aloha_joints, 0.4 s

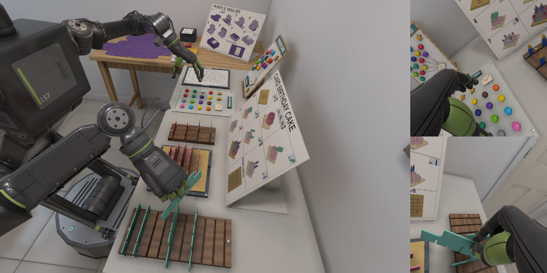R joints 77 43 -69 106 -137 92 -94, 565 -195 148, 14 11 -98, 88 -47 7, 0, tips 15 40 124, 16 54 125, 6 44 67, -10 41 59, -21 40 54. L joints 62 78 -49 127 64 -81 53, 431 326 160, -1 -1 -100, -99 -12 1, 96, tips 15 12 123, 21 -106 124, 4 -106 125, -13 -107 122, -28 -104 102. Torso joints 353. Base. Camera 667 -439 591, -13 70 -70, 97 22 5
[1.086, 1.358, -0.861, 2.215, 1.125, -1.422, 0.932, 1.00, 0.015, 0.012, 0.123, 0.021, -0.106, 0.124, 0.004, -0.106, 0.125, -0.013, -0.107, 0.122, -0.028, -0.104, 0.102, 1.342, 0.744, -1.204, 1.847, -2.387, 1.610, -1.647, 0.00, 0.015, 0.040, 0.124, 0.016, 0.054, 0.125, 0.006, 0.044, 0.067, -0.010, 0.041, 0.059, -0.021, 0.040, 0.054, 0.353, 0.000, 0.000, 0.000]

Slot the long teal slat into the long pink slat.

[1.087, 1.359, -0.860, 2.215, 1.126, -1.423, 0.932, 1.00, 0.015, 0.012, 0.123, 0.021, -0.106, 0.124, 0.004, -0.106, 0.125, -0.013, -0.107, 0.122, -0.028, -0.104, 0.102, 1.444, 0.547, -1.313, 1.807, -2.378, 1.893, -1.269, 0.00, 0.016, 0.047, 0.122, 0.017, 0.048, 0.123, 0.006, 0.044, 0.067, -0.010, 0.041, 0.059, -0.021, 0.040, 0.054, 0.353, 0.000, 0.000, 0.000]
